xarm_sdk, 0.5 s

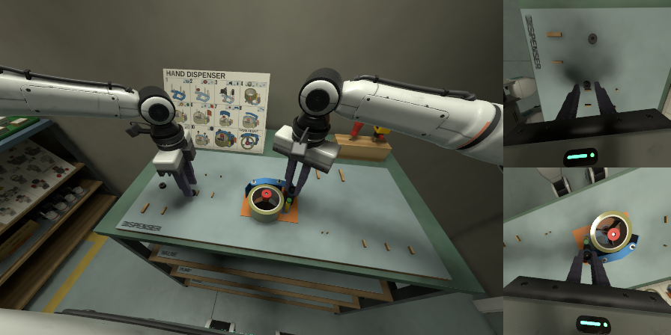R 447 -65 93, 1 0 -100, 47 88 0, 18. L 444 240 51, -1 0 -100, 99 13 -1, 36. Base. Head 8 45. Camera 151 11 461, 70 9 -71, 13 -99 0
right.set_servo_cartesian([447.4, -65.1, 92.6, 179.8, 0.3, 151.8])
right.set_gripper_position(118)
left.set_servo_cartesian([443.7, 240.3, 51.1, -179.6, 0.1, 97.3])
left.set_gripper_position(242)
base.move(0.0, 0.0, 0.0)
head.move(7.5, 45.4)

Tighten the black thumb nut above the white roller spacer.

right.set_servo_cartesian([447.4, -65.0, 91.6, 179.8, 0.2, 93.0])
right.set_gripper_position(58)
left.set_servo_cartesian([443.7, 240.3, 51.0, -179.7, 0.0, 97.3])
base.move(0.0, -0.1, 0.0)
